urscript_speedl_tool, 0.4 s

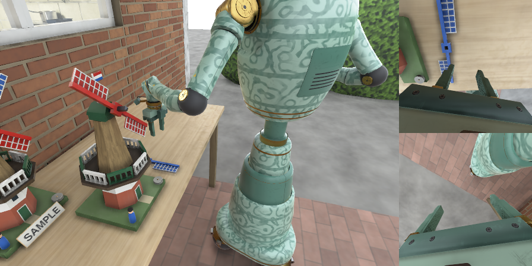R 567 515 1164, 0 100 -1, -89 -1 -45, 110. L -197 522 897, -1 100 1, 53 -1 85, 52. Base. Camera 1402, 0 51 86, 100 1 0

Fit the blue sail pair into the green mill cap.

speedl(in_tool([0.000, 0.000, 0.000, 0.00, 0.00, 0.00]), a=5) # right
rq_move(0) # right
speedl(in_tool([0.003, -0.059, 0.054, 0.09, 0.43, -0.23]), a=5) # left
rq_move(128) # left
set_base([0.000, 0.000, 0.000])
